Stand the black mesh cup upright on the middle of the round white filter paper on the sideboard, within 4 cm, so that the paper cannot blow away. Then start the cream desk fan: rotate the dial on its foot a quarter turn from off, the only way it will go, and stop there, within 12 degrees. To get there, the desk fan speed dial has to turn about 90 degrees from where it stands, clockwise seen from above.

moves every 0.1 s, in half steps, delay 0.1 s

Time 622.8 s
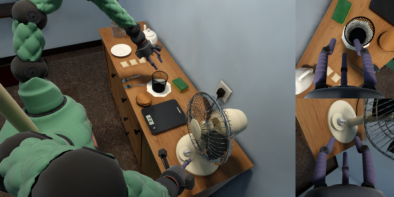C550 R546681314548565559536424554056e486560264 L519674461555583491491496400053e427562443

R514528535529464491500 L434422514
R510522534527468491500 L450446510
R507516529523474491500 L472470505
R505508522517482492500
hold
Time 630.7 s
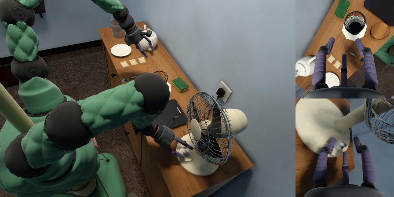C550 R551694340585544471542410486055e505586326 L506658464555583491491496401061e413551438

R426442524500500500510e457448538
R426436524e451438539 Le507500506
R429434521500500500506
R444444516
R460458510 L499496498
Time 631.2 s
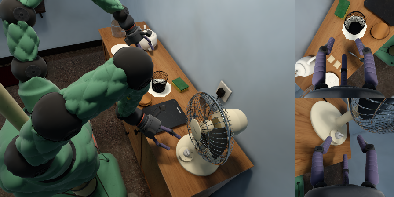C550 R535681345585544471542410486071e495573334 L506658464555583491491495401061e413551438

R481476503
R492490500
R499496498
hold
hold
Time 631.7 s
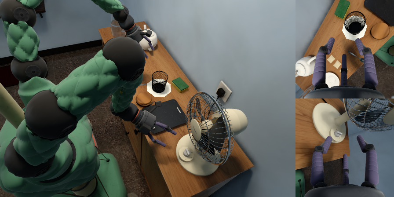C550 R531677346585544471542410486071e490568336 L506658464555583491491496401061e413551438

hold
hold
hold
R499498496
hold
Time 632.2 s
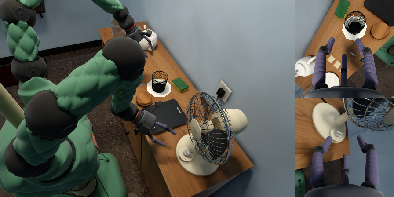C550 R531677346585544471541410486071e490568336 L506658464555583491491496401061e413551438

hold
hold
hold
hold
hold
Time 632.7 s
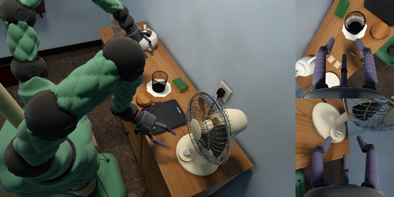C550 R531677346585544471541410486071e490568336 L506658464555583491491496401061e413551438

hold
hold
hold
hold
hold
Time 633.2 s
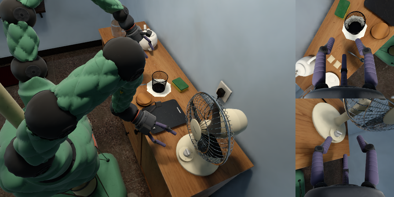C550 R531677346585544471541410486071e490568336 L506658464555583491491496401061e413551438

hold
hold
hold
hold
hold
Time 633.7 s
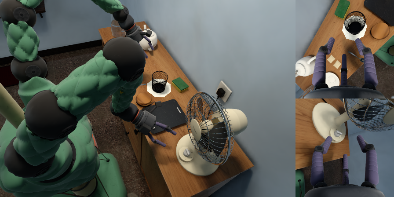C550 R531677346585544471541410486071e490568336 L506658464555583491491496401061e413551438

hold
hold
hold
hold
hold
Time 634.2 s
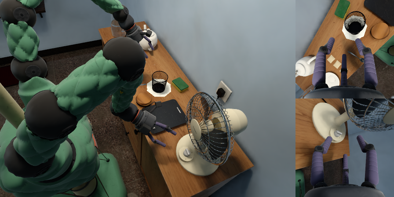C550 R531677346585544471541410486071e490568336 L506658464555583491491496401061e413551438

hold
hold
hold
hold
hold
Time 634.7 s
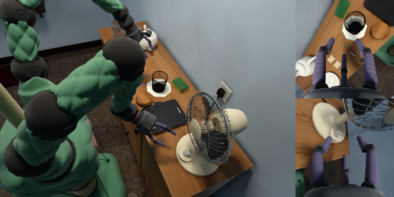C550 R531677346585544471541410486071e490568336 L506658464555583491491496401061e413551438

hold
hold
hold
hold
hold
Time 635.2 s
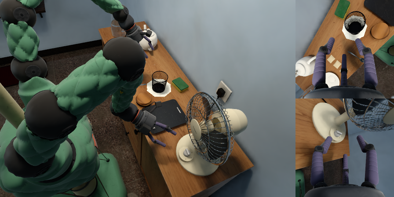C550 R531677346585544471541410486071e490568336 L506658464555583491491496401061e413551438

hold
hold
hold
hold
hold
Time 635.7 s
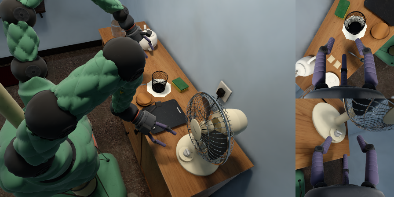C550 R531677346585544471541410486071e490568336 L506658464555583491491496401061e413551438

done
